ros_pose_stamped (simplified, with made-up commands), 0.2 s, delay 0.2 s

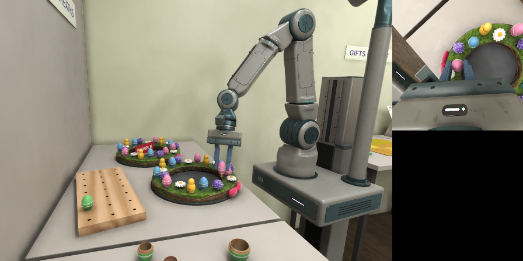R 400 14 98, 19 24 -95, 79 -61 0, 27. Base. Camera 753 641 358, -37 -91 -19, -93 37 3
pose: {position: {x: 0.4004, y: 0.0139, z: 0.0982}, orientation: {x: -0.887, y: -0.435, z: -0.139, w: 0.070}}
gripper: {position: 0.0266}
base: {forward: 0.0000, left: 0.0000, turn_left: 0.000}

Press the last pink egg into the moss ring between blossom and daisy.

pose: {position: {x: 0.3979, y: 0.0138, z: 0.0834}, orientation: {x: -0.887, y: -0.436, z: -0.139, w: 0.068}}
gripper: {position: 0.0144}
